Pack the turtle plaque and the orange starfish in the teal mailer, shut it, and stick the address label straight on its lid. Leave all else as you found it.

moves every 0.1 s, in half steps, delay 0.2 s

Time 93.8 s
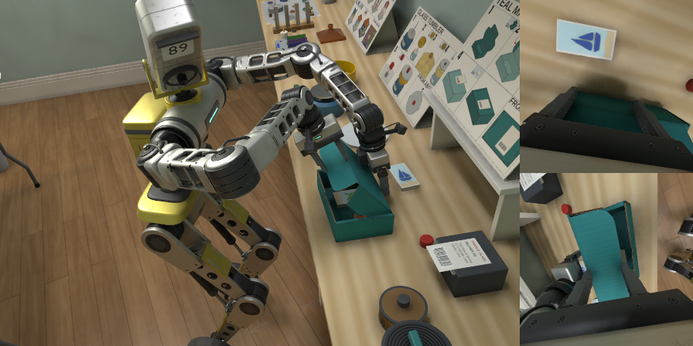C538 R526678480539592504408539490051e472625414 L558708494516599501512499401099e517639556

R518584496
R504502502500500500500 L501504499500500500500
R508486500
hold
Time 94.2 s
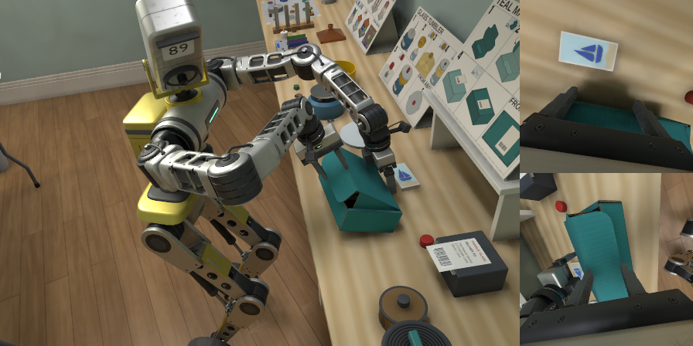C538 R526685480539592505409539488051e473628413 L562709496519598502515499401100e517640556

hold
R499500499 L499500499500502503500
L499500499
R504506499500500506500 L497502503501500504500
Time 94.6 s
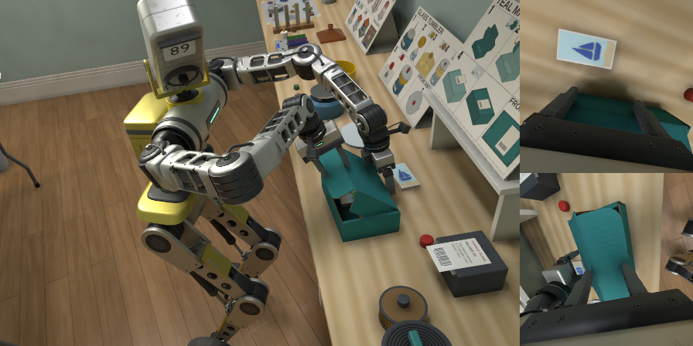C538 R527682480540592505409540489052e473627413 L561709495518598501513499401099e517639556

R513512499500498508500 L493502504501500510500
R516516499500498508500
R514518500 L496502501
R513516502 L497502500501502501500
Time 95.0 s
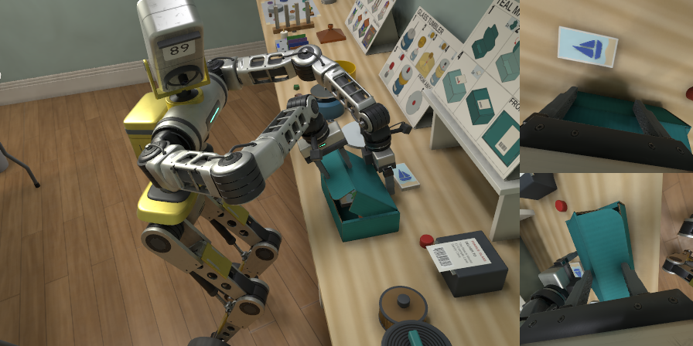C538 R528684480536593505407536488052e474628414 L561709495514599501514500401099e517640555

R514514500 L497502500
R511510500
hold
hold
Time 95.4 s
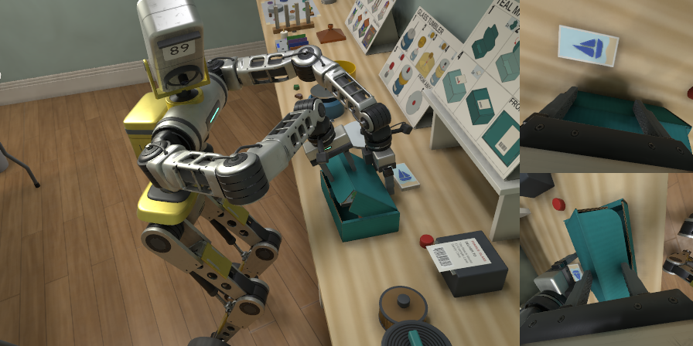C538 R531687480534594505407535488052e476630415 L560709495513599502513500401099e517641555

R506508500
R508514500
R508518500
R508522500
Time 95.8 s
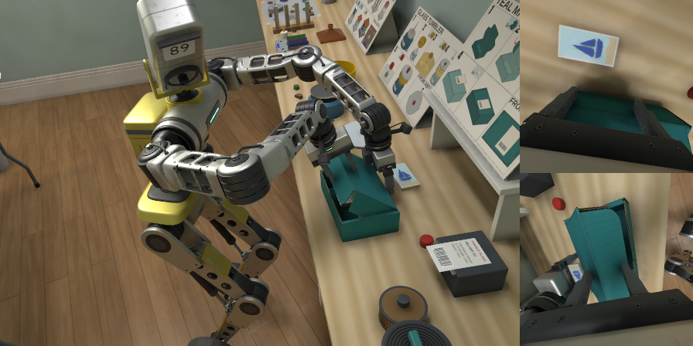C538 R531688480534594505407535488052e476630415 L560709495513599502514500401099e517641555

R504526499499500496500
R500530500500500492500
R496530498502500490500
R496526498502500490500
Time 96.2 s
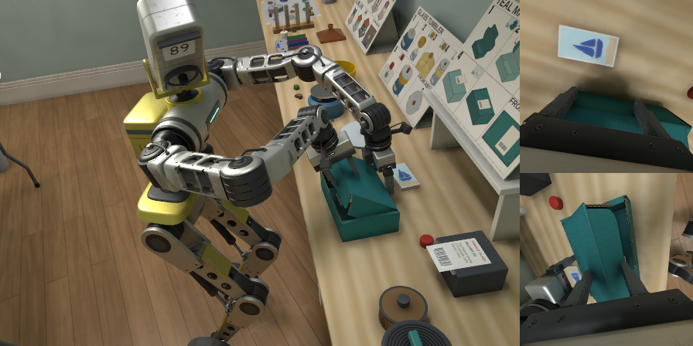C538 R532692480536593505408536488052e477632416 L560709495513599502514500401099e517641555

R494524500500500500500
R493522498498500510500
R490520498498500521500e511498514
R490518498495500530500
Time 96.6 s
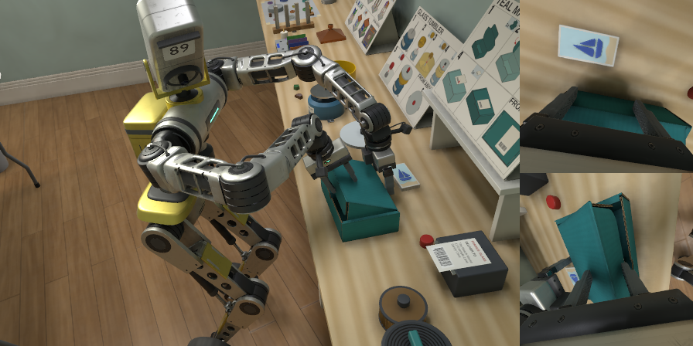C538 R531696480539592505409539487053e476634414 L560709495513599502514500401099e517641555

R493518498495500535500
R493520498495502535500 L500498503
R494524500496502531500 L500486517
R497526500496500528500 L499468534
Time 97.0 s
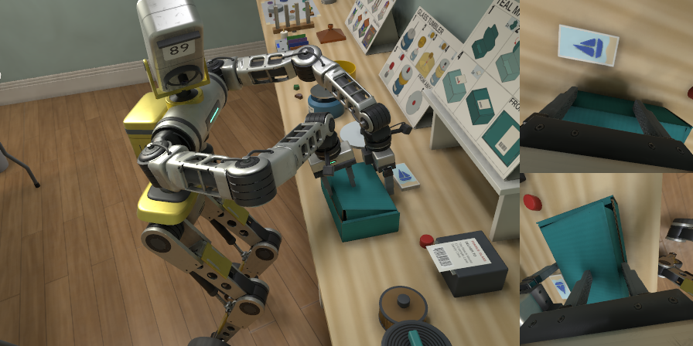C538 R529699480519598502403520486053e479634418 L560709495513599502513500401099e517641555

R494526500496500528500 L500446552
R492524500495500527500 L498436562499500499484
R492516500498500518500 L490434562493500498500
R494504500500500508500 L480438552486500497460
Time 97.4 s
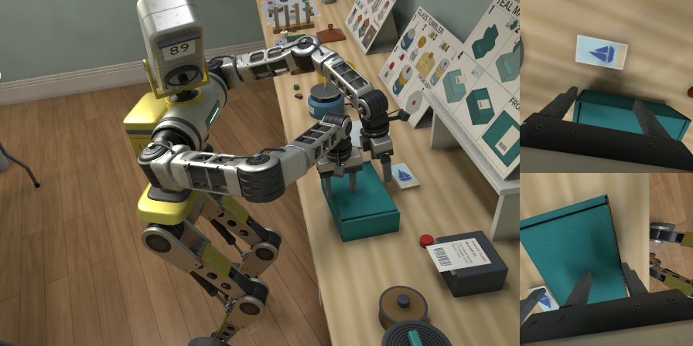C538 R528703480500600500401500487052e484637423 L560701503513599502513500401099e517636562

R496482498 L470456526478498494467
R502458490500500500500 L462474503472498491464
R521446464502500487500 L458482493468498489500
R539452433502502476500 L458482490468500489480
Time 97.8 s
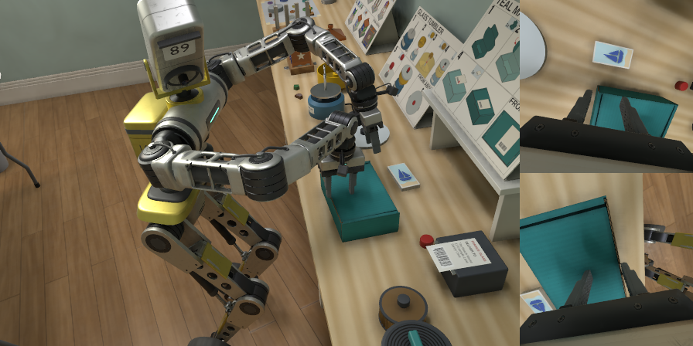C538 R528701479495600499401495486052e485638425 L555690512517598489513487402036e515629581

R552468412504502469500 L463486491473500492500
R559482405505500465500 L473490492480500494500
R559490403505500462500 L486494497
R559492403505502462500e448512445 L496498498497500500500
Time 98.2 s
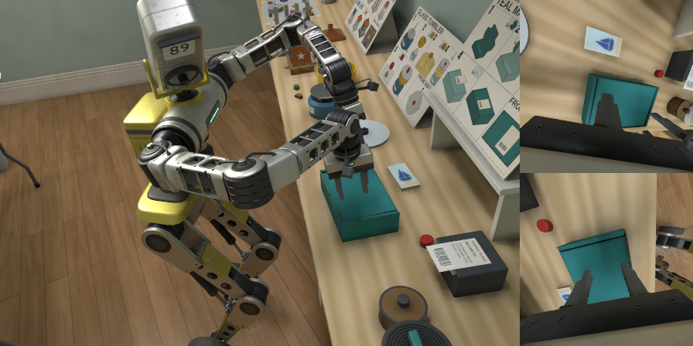C538 R536693465513599502402513487052e478634416 L547686510524592469512466407000e512629594

R559490403505502462500e449512452
R559488403504502463500
R558488401504502463500
R558486401505500462497
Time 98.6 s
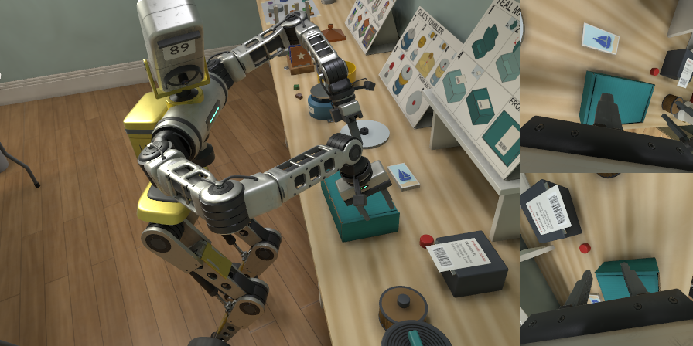C538 R549690444540592505409540489052e467637404 L546686510525591467512463408000e511629597

R558490404505500462500
R559498411505502465500
R553516439503502475500
R543534470500502486500
